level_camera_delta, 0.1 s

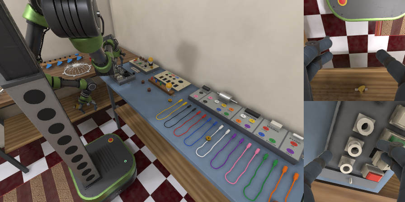R -282 549 1091, 0 100 -6, -38 -6 -92, 73, tips 0 -44 146, 12 42 147, -12 50 147. L -504 787 802, 0 100 0, -84 0 -54, 69, tips 0 44 145, 12 -42 147, -12 -42 147. Base. Camera 1413, 0 65 76, 100 0 0

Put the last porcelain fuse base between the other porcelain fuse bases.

R527465487504529499502t500499500i500500500m500502499 L523467506500505490501t500501500i500500500m500500500 B500500500
